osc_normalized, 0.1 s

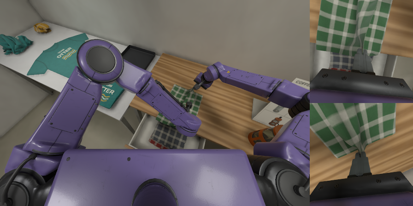R 555 -286 930, 25 11 -96, 57 79 24, 2. L 292 -157 943, 31 -15 -94, -43 -90 0, 2. Base. Head 0 62. Camera 114 0 1520, 47 0 -88, 0 -100 0

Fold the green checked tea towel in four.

[-0.007, -0.007, -0.012, -0.001, 0.001, 0.013, 0.99, -0.001, -0.007, -0.007, 0.000, 0.000, 0.000, 0.92, 0.000, 0.000, 0.000, 0.000, 0.000]
